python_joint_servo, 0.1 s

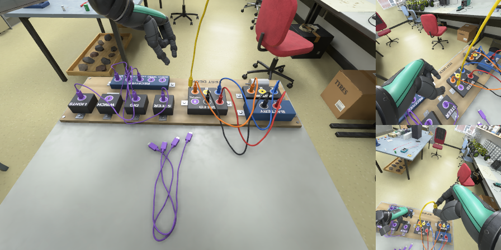R joints 133 22 -63 60 79 -100 58, 571 -88 506, 8 37 -92, 98 -20 1, 0, tips 14 36 125, 16 57 126, 7 45 64, -10 43 57, -22 42 51. L joints 109 44 -89 91 101 -53 29, 588 48 170, -17 -38 -91, -90 43 -1, 12, tips 15 -27 124, 15 -66 126, 7 -44 74, -10 -40 66, -21 -39 59. Torso joints 196. Base. Head 0 40. Camera 164 0 397, 64 0 -77, 0 -100 0
right.servo_j([2.330, 0.376, -1.099, 1.040, 1.374, -1.744, 1.016])
right.gripper.move(0.000)
right.move_thumb(0.014, 0.036, 0.125)
right.move_index(0.016, 0.057, 0.126)
right.move_middle(0.007, 0.045, 0.064)
right.move_ring(-0.010, 0.043, 0.057)
right.move_little(-0.022, 0.042, 0.051)
left.servo_j([1.899, 0.760, -1.561, 1.592, 1.764, -0.919, 0.514])
left.gripper.move(0.012)
left.move_thumb(0.015, -0.027, 0.124)
left.move_index(0.015, -0.066, 0.126)
left.move_middle(0.007, -0.044, 0.074)
left.move_ring(-0.010, -0.040, 0.066)
left.move_little(-0.021, -0.039, 0.059)
torso.move(0.196)
base.move(0.000, 0.000, 0.000)
head.move(0.000, 0.697)

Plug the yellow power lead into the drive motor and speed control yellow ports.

right.servo_j([2.357, 0.346, -1.097, 0.980, 1.370, -1.755, 0.992])
right.move_thumb(0.016, 0.047, 0.122)
right.move_index(0.017, 0.047, 0.123)
right.move_middle(0.007, 0.045, 0.063)
right.move_ring(-0.010, 0.043, 0.056)
right.move_little(-0.021, 0.041, 0.051)
left.gripper.move(0.013)
left.move_index(0.015, -0.066, 0.125)
head.move(0.003, 0.695)
